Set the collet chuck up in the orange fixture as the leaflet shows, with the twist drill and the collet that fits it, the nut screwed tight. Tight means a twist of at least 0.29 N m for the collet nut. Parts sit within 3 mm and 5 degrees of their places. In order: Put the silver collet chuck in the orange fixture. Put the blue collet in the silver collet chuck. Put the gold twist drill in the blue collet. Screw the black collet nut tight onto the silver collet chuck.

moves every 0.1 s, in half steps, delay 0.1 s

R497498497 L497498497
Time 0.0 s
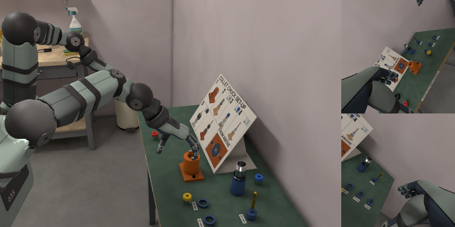C531 R506638426499600499600501501081t513490603i518589604m503590605r489590602e435584377 L443632511500600501400500499080t513510603i518411604m503411605r489410602e403562455

Re507508501
Re517518497
R497500497e524524496
Re524526499
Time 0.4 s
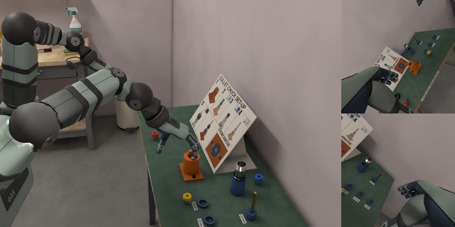C531 R506638426499600500600501501081t513490603i518589604m503590605r489590602e438587376 L443632511500600501400500499080t513510603i518411604m503411605r489410602e403562455

Re523526500
R497500494e520526500
Re513518501
hold
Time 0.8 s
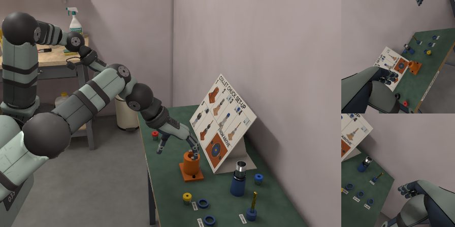C531 R507638426499600500600501501081t513490603i518589604m503590605r489590602e441590375 L443632511500600501400500499080t513510603i518411604m503411605r489410602e403562455

hold
hold
B501500502
B503502510
B506504520
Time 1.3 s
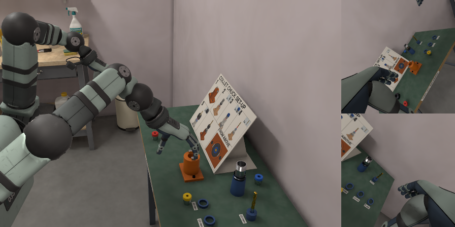C531 R507638426500600500600500502081t513490603i518589604m503590605r489590602e443591376 L443632511500600501400500499080t513510603i518411604m503411605r489410602e403562456

B510507531
B513509541
B516511550
B519513558
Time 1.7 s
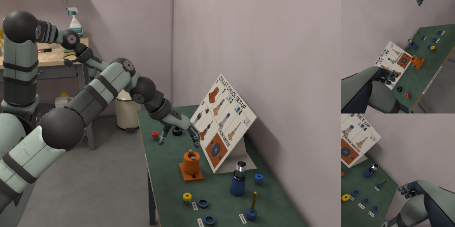C531 R508638444499600500599501512081t513490603i518589604m503590605r489590602e451591389 L436632521500600501401500488080t513510603i518411604m503411605r489410602e402562463

B521515565
B522516570
B523517575
B524518579
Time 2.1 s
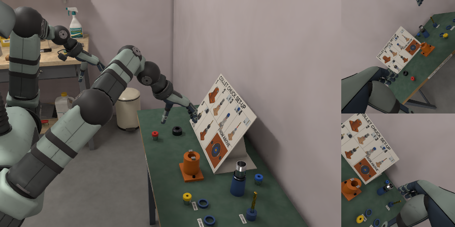C531 R507638478499600499595501532081t513490603i518589604m503590605r489590602e461591414 L421632540500600501405500469080t513510603i518411604m503411605r489410602e398562476

B524518580
B525518580
B525518579
B523518576
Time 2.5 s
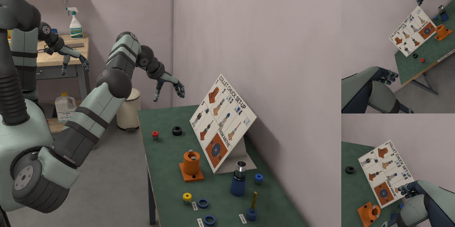C531 R495638517500600499585501553081t513490603i518589604m503590605r489590602e466591444 L397632557500600501415500447080t513510603i518411604m503411605r489410602e390562490

B522517572
B521515566
B518513558
B516511551
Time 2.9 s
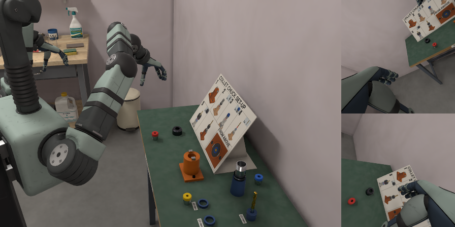C531 R480638546500600499573501568081t513490603i518589604m503590605r489590602e466591464 L376632566500600500426500432080t513510603i518411604m503411605r489410602e383562497

B513509542
B510507532
B507505522
B504502511
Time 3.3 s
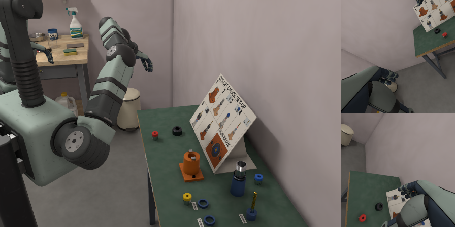C531 R466638563500600499564501577081t513490603i518589604m503590605r489590602e463591481 L361632570500600500436500423080t513510603i518411604m503411605r489410602e377562503

hold
hold
hold
hold
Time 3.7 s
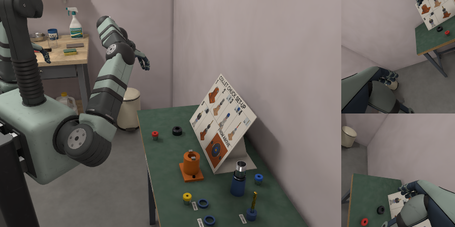C531 R464638565500600499562501578081t513490603i518589604m503590605r489590602e463591483 L358632570500600500437500422080t513510603i518411604m503411605r489410602e376562503

hold
hold
hold
hold
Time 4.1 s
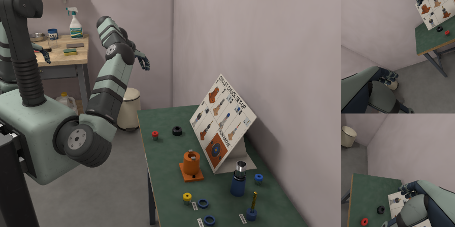C531 R464638566500600499562501578081t513490603i518589604m503590605r489590602e462591483 L358632571500600500437500422080t513510603i518411604m503411605r489410602e376562504

hold
hold
Ri501500500r500491501
Rm501500500r500464495
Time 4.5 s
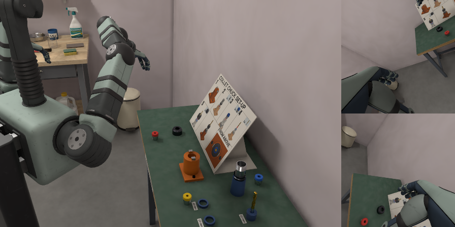C531 R464638565500600499562501578081t513490603i518589604m503590605r489590602e463591483 L359632570500600500437500422080t513510603i518411604m503411605r489410602e376562504

Ri502500500m502500500r502446473
Rr502456456
Rr502480460
Rr501497478
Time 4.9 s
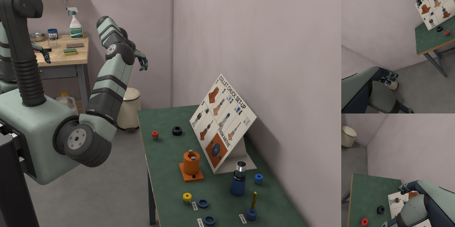C531 R464638566500600499562501578081t513490603i520589604m505590605r491537578e462591483 L358632570500600500437500422080t513510603i518411604m503411605r489410602e376562504

hold
Ri500499501r500500497
R511504486500498500500t500503501i500494501m500496500r500500499
R530510470500494500500t500507501i500490501m500493500e547484471
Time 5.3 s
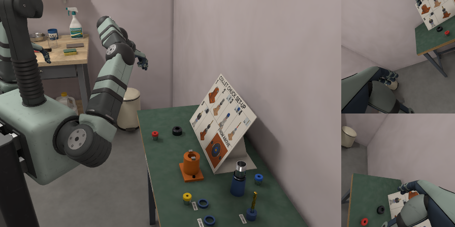C531 R464638565500600499562501578081t513489603i520589604m505590605r492534556e463591483 L358632570500600500437500422080t513510603i518411604m503411605r489410602e376562504

R555518454500490500500t500510501i500489500m500490500e572472448
R575524437500488500500t500506500m500490500e587472431
R581528428501486501500t500505500i500500499m500495500e595488426
R582530427501484501500i500501500m500499500
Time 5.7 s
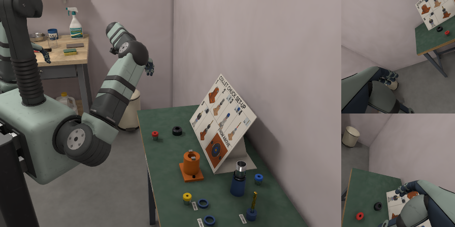C531 R477643555500600499556500583066t513499604i520576605m505578605r492534556e482586468 L358632570500600500437500422080t513510603i518411604m503411605r489410602e376562504

R581532428500484500500t500512501i500494500m500495500r500500499
R581532428500486500500t500502500i500499500m500498500r500500499
R581530428500484500500t500506500i500498500m500497500
R584530428500484500500t500497499i500502500m500501500r500500501
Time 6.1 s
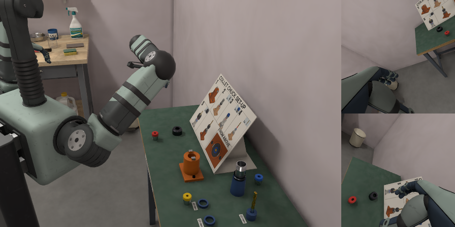C531 R494650540500600500546500589057t513505605i520574605m505575605r492534555e500590450 L359632570500600500437500422080t513510603i518411604m503411605r489410602e376562504

R584530428500484500500i500501500r500500501e559540417
R582530427500486500500t500497500e550544420
R582530427500486500500e542544420
R581530428500484500500e533544422
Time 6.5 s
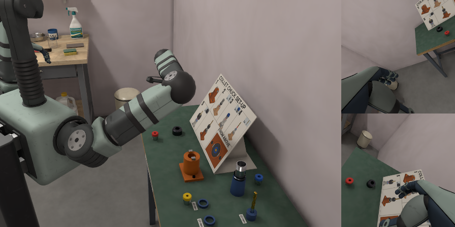C531 R512656525500600500536500593060t513503604i520575605m505576605r492534556e510599432 L359632570500600500437500422080t513510603i518411604m503411605r489410602e376562504

R581530428500484500500e525542428
R582530430500484500500e517540435
R582530430500486500500e512538444
R582530430499486499500e509536452
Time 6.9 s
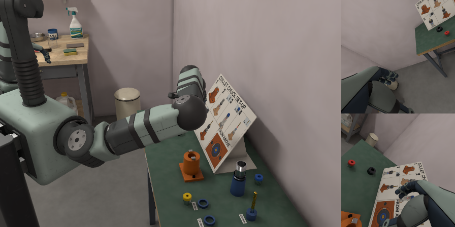C531 R528662511500600501525499597060t513503605i520575605m505576605r492534556e514605420 L359632570500600501437500422080t513510603i518411604m503411605r489410602e376562504

R581528428500484500500
R580530430500484500500 L497500500
R580530430499484499500
R578530431499486499500
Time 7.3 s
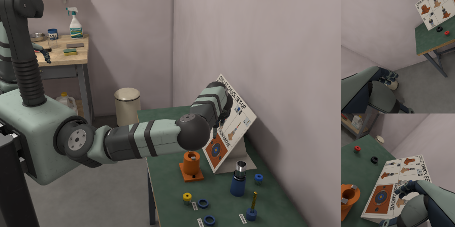C531 R546669496500600501514499599060t513503605i520575605m505576605r492534556e515612410 L359632570499600501437500422080t513510603i518411604m503411605r489410602e376562504

R578532431500486500500
R577538433500486500500
R561542448499488499500
R536548468499492499500
